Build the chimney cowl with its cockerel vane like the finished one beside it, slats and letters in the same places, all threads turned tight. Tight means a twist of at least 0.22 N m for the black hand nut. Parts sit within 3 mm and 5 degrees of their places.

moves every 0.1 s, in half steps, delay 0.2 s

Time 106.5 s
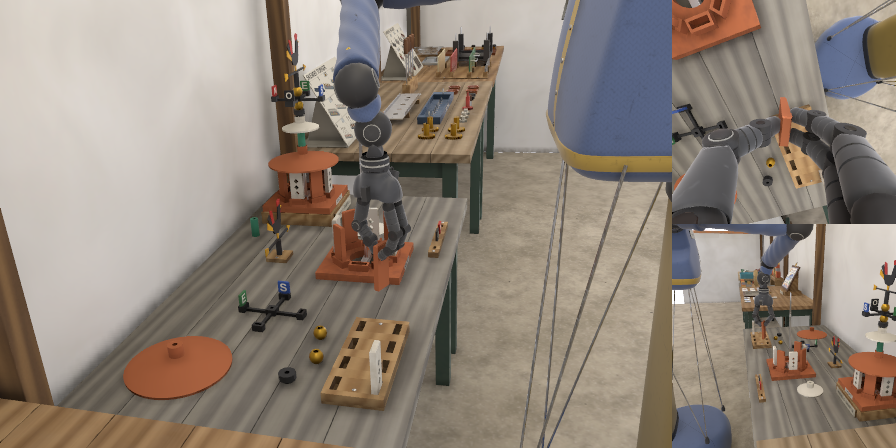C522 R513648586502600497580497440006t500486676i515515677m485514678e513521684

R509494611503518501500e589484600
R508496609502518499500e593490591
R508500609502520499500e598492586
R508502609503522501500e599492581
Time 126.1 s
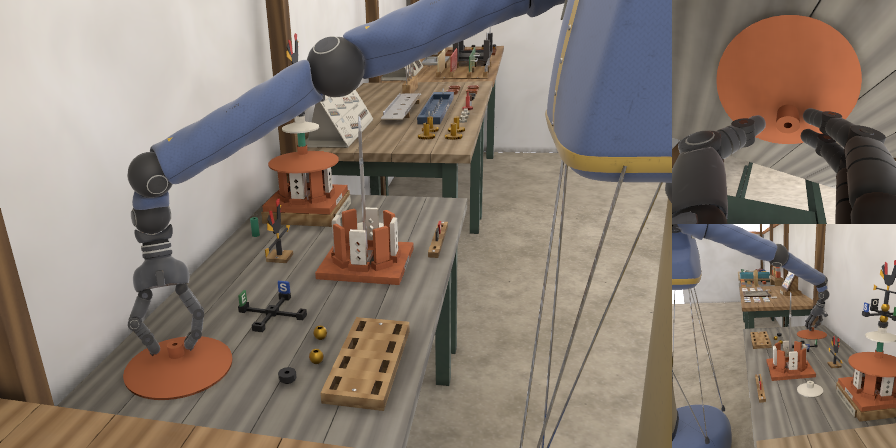C522 R401679546509594467597500526048t500464676i515534678m485535678e496552594

hold
hold
hold
R509496500
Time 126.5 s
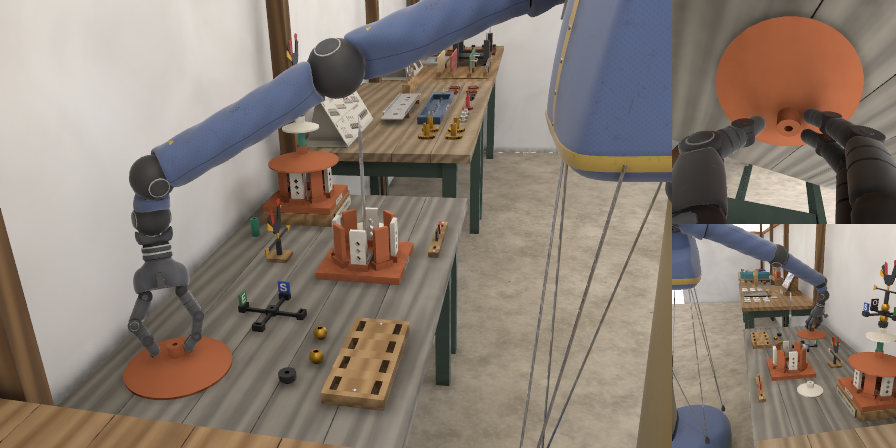C522 R401680547509594467597500526048t500464676i515534678m485535678e496552593

R512496501
R514494501
hold
hold
hold
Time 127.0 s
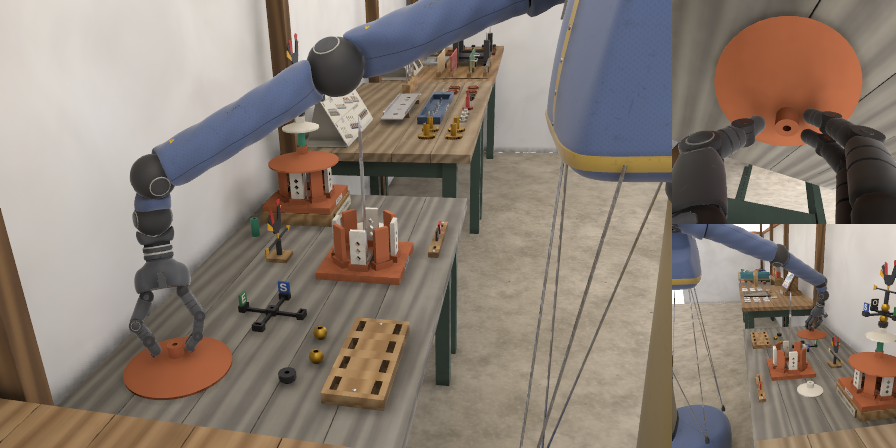C522 R402680547508594467597501526048t500464676i515534678m485535678e496552597

Rt500502500i500498500m500497500
Rt500504500i500496500m500495500
Rm500495500
Rt500504500i500496500m500495500
